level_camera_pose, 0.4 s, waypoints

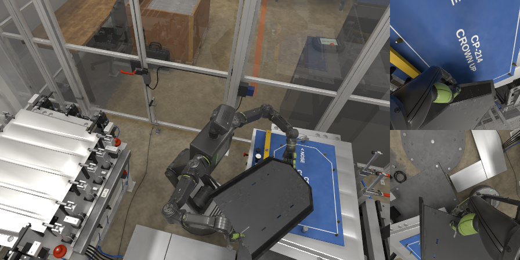R 287 1440 441, 87 47 14, -45 88 -12, 0, tips 15 41 123, 25 55 126, 2 52 124, -12 53 120, -27 53 109. L 692 1517 913, -2 16 -99, 1 -99 -16, 0, tips 21 -50 121, 18 -61 126, 2 -49 125, -13 -49 122, -27 -51 109. Base. Camera 1865, 2 78 62, 100 -3 0
R572860360587547514455588488000t500500500i500500500m500500500r500500500l500500500 L673879478498516401501401484000t500500500i500500500m500500500r500500500l500500500 B500500500

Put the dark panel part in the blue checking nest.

R572860361587548514454588487000t497520492i495479489m503490495r500500499l501500500 L673879478497516401501401484000t488488493i501524490m503509495 B556510637
